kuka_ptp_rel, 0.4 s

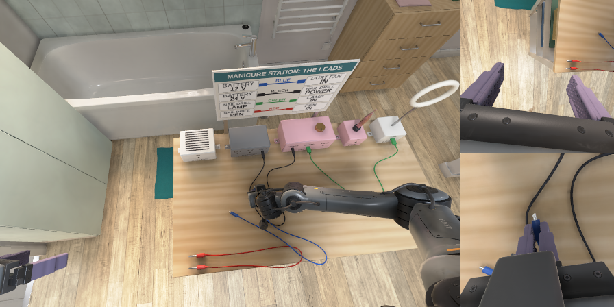R joints 23 45 -74 107 -23 -64 107, 373 -187 882, 41 -7 -91, -16 -99 0, 11. L joints 105 97 -97 134 -79 11 -72, 328 375 1215, 16 -27 -95, -37 -91 20, 94. Torso joints 697. Base. Head -19 66. Camera 216 -20 1726, 38 -13 -91, -33 -94 0

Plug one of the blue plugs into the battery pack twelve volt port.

R: PTP_REL {A1 2.11, A2 -9.72, A3 13.25, A4 -8.70, A5 -18.25, A6 -1.49, A7 5.93}
R: GRIP(0.0)
L: PTP_REL {A1 -0.09, A2 0.02, A3 -0.11, A4 0.01, A5 0.14, A6 -0.12, A7 -0.04}
SET_torso({t1 0.8})
